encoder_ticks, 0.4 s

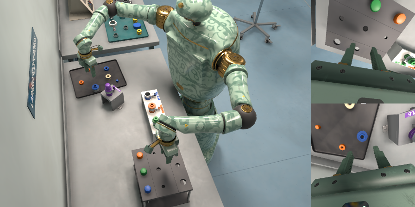R joints 102 57 -98 93 -119 101 -5, 523 -344 150, 0 2 -100, -17 99 2, 52. L joints 110 56 -95 86 134 -116 -124, 538 362 231, 0 0 -100, -23 -97 0, 40. Torso joints 285. Base. Camera 920 810 1254, -38 -52 -76, -80 59 0
3209,2702,933,3105,691,3193,1986,52,3298,2682,970,3032,3572,732,637,40,285,0,0,2048

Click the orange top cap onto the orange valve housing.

3117,2682,922,2873,739,3075,1733,52,3297,2681,970,3031,3572,732,636,40,285,0,0,2048
